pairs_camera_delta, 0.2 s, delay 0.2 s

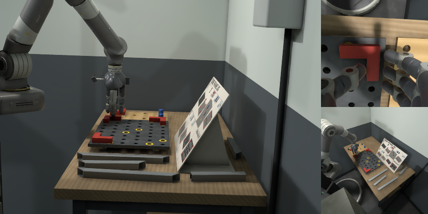R -209 13 1937, -5 96 26, 1 -26 97, 28, tips 0 -27 176, 30 24 178, 0 25 178, -30 25 178. Base. Camera 483, 4 -98 -21

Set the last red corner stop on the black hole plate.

position x=+7 y=-37 z=+43 rotation rx=-0.5 ry=+14.2 rz=+2.8 grip=+9 thumb thumb_x=+0 thumb_y=-5 thumb_z=+0 index index_x=+0 index_y=+5 index_z=+0 middle middle_x=+0 middle_y=+4 middle_z=+0 ring ring_x=+0 ring_y=+4 ring_z=+0 | base forward=+0 left=+0 turn_left=+0.0
